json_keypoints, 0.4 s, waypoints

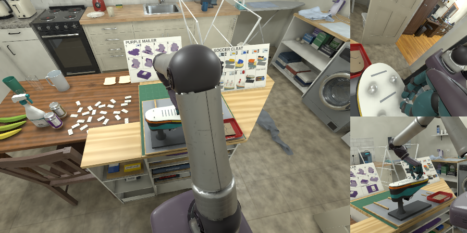R 464 -61 232, 0 -2 -100, -92 -39 0, 7, tips 17 34 124, 23 54 124, 6 59 125, -10 42 58, -21 41 53. Base. Camera 17 129 770, 62 -20 -76, -31 -95 0
{"arm": {"points": [463.3, -59.2, 351.7, 476.2, -56.2, 231.7, 451.5, -66.5, 231.8], "thumb": [17.1, 34.5, 123.9], "index": [23.2, 53.8, 123.9], "middle": [6.5, 58.8, 125.2], "ring": [-9.7, 42.0, 58.0], "little": [-21.3, 41.1, 52.8]}, "base": [0.0, 0.0, 0.000]}

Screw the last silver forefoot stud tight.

{"arm": {"points": [463.5, -58.0, 351.3, 475.0, -54.1, 231.2, 451.0, -63.2, 231.3], "thumb": [17.5, 34.4, 124.9], "index": [23.2, 54.9, 125.0], "middle": [6.5, 57.7, 125.2], "ring": [-9.6, 42.0, 59.4], "little": [-20.8, 40.4, 54.5]}, "base": [0.0, 0.2, 0.001]}
